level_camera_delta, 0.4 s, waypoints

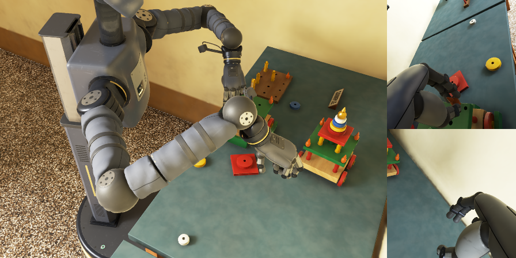R 206 773 616, 0 100 0, 99 0 -15, 48, tips 15 16 124, 23 78 125, 6 79 125, -10 40 66, -21 39 59. L 123 934 1052, 0 100 -8, -4 8 100, 7, tips 16 -37 124, 24 -58 125, 6 -59 125, -10 -43 56, -22 -42 51. Base. Camera 1101, 0 71 70, 100 0 0

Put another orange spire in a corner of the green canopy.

R500501499500500500501t500500500i500500500m500499500r500501500l501500500 L499513504501500501493t501494498i499505498m500502500r500500500l500500500 B500500500
